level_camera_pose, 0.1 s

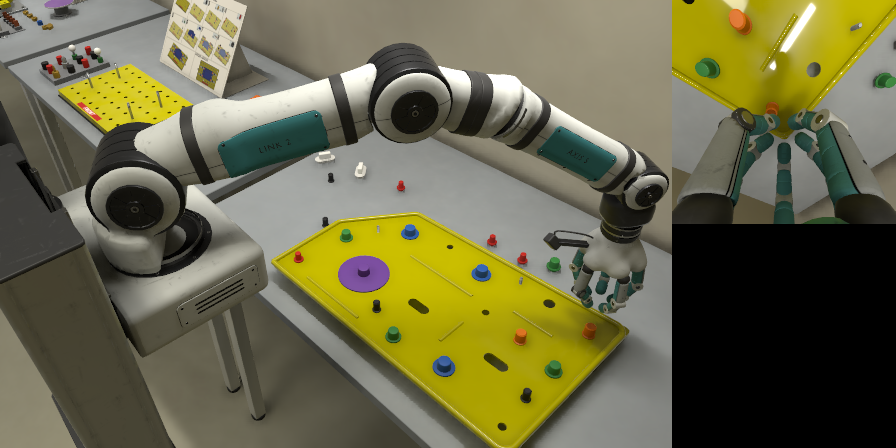R 420 805 738, 0 100 0, 91 0 41, 28, tips 0 -22 147, 20 -6 146, 13 18 147, -13 18 146, -21 -6 146. Base. Camera 885, -4 64 77, 100 6 0
R605701435500600500591500541028t500500500i500500500m500500500r500500500l500500500 B500500500

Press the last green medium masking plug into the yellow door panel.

R605702435500600500591500541027t500500499m499499499 B531509510
